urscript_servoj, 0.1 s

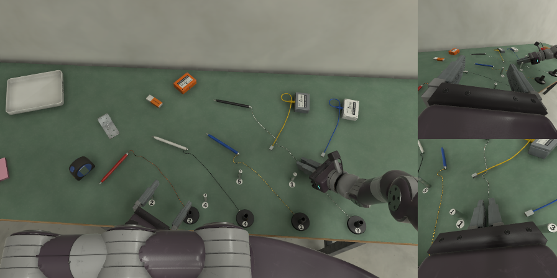R joints -12 53 73 41 -57 -47 -167, 468 36 871, 40 71 -58, 87 -49 0, 12. L joints 111 80 -2 126 -120 -73 156, 192 367 1035, 97 -23 -7, -23 -97 -6, 94. Torso joints 862. Camera -10 176 1922, 40 15 -90, 33 -94 -2
servoj([-0.2008, 0.9332, 1.2828, 0.7085, -1.0014, -0.8254, -2.9125]) # right
rq_move(223) # right
servoj([1.9286, 1.3879, -0.0286, 2.1934, -2.0926, -1.2819, 2.7211]) # left
rq_move(0) # left
set_torso([0.862])

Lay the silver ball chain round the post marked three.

servoj([-0.2048, 0.9599, 1.2737, 0.6905, -0.9929, -0.8228, -2.9158]) # right
servoj([1.9257, 1.3888, -0.0289, 2.1919, -2.0903, -1.2834, 2.7218]) # left
